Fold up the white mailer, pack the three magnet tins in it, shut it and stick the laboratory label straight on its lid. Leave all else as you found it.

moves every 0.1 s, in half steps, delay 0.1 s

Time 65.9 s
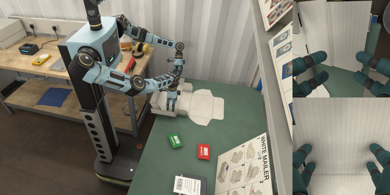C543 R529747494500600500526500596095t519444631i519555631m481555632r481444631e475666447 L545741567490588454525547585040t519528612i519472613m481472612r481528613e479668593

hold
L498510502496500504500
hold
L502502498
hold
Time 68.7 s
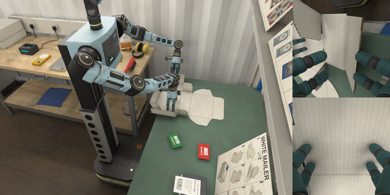C543 R529747494501600500526500596095t519443631i519554631m481554632r481443631e475666446 L539732557486586450524551582038t519526610i519472613m481472612r481526610e475665599

L496470476506500500500t500503503r500503503
L512488532
L524516576504500500500r500502501
L528558594504500498500
L526588588506500498500
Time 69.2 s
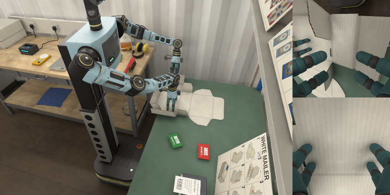C543 R529747494500600500526500596095t519444631i519555631m481555632r481444631e475666447 L541731561487588454524547585040t519528613i519472613m481472612r481528613e476664599

L516598554
L506592514
L494566470506500498500
L486536438506500498500
L484512416508500498500
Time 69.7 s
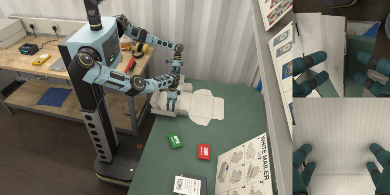C543 R529747494500600500526500596095t519444631i519555631m481555632r481444631e475666447 L541746564488589456525545586040t519528613i519472613m481472612r481528612e478669593

L486494408506500498500
L490468420
L492444438502500500500
L490428448t500499499
L490426448
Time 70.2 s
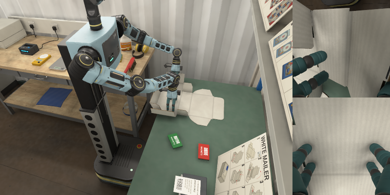C543 R529747494500600500526500596095t519443631i519555631m481555632r481444631e475666447 L539741550489591459525542587041t519529613i519472613m481472612r481529613e475669595

L486432440
L484440432r500499500
L482452424
L482462418
L480476414
